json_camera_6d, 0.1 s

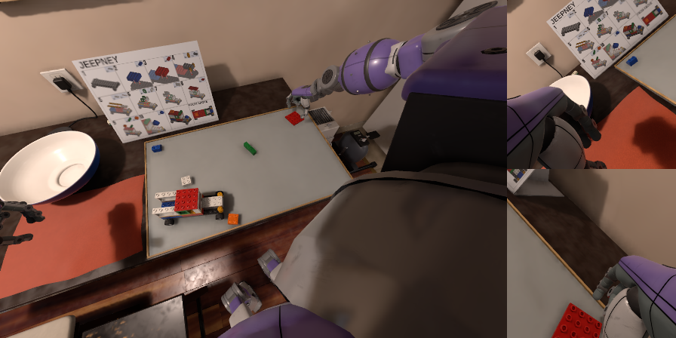R 185 -254 741, 0 49 87, -60 -70 39, 44, tips 15 7 120, 15 87 121, 6 44 74, -10 40 66. L -520 136 392, 0 49 87, 19 86 -48, 24, tips 15 -27 124, 24 -67 126, 7 -66 125, -10 -40 66. Base. Head -41 61. Camera 584, 0 -48 -87
{"right": {"position": [0.185, -0.254, 0.741], "rotation": [-0.803, 0.517, -0.297, -0.596, -0.700, 0.393], "gripper": 0.044, "thumb": [0.015, 0.007, 0.120], "index": [0.015, 0.087, 0.121], "middle": [0.006, 0.044, 0.074], "ring": [-0.010, 0.040, 0.066]}, "left": {"position": [-0.520, 0.136, 0.392], "rotation": [0.983, -0.162, 0.093, 0.186, 0.859, -0.476], "gripper": 0.024, "thumb": [0.015, -0.027, 0.124], "index": [0.024, -0.067, 0.126], "middle": [0.007, -0.066, 0.125], "ring": [-0.010, -0.040, 0.066]}, "base": [0.000, 0.000, 0.000], "head": [-0.716, 1.065]}

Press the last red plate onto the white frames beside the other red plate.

{"right": {"position": [0.190, -0.256, 0.749], "rotation": [-0.810, 0.512, -0.286, -0.587, -0.710, 0.390], "gripper": 0.044, "thumb": [0.015, 0.007, 0.120], "index": [0.015, 0.087, 0.120], "middle": [0.006, 0.044, 0.075], "ring": [-0.010, 0.040, 0.066]}, "left": {"position": [-0.520, 0.136, 0.391], "rotation": [0.983, -0.162, 0.092, 0.186, 0.859, -0.476], "gripper": 0.024, "thumb": [0.015, -0.027, 0.124], "index": [0.024, -0.067, 0.126], "middle": [0.007, -0.067, 0.125], "ring": [-0.010, -0.040, 0.066]}, "base": [0.000, 0.000, 0.000], "head": [-0.716, 1.064]}
